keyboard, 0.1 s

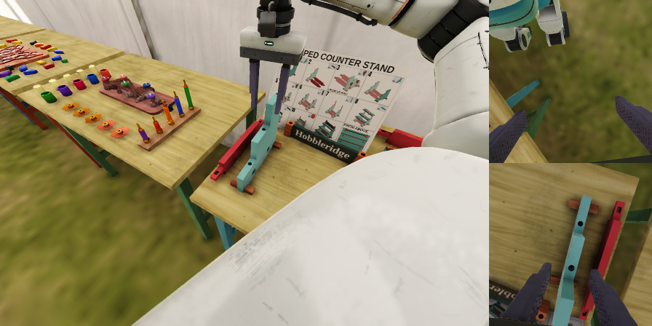R 58 269 425, 0 100 -1, -92 0 39, 56. L -305 132 3, 0 100 0, -80 0 -61, 128. Base. Head -37 50. Camera 522, 0 77 64, 100 0 0

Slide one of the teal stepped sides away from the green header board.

R> r1 w5 e2
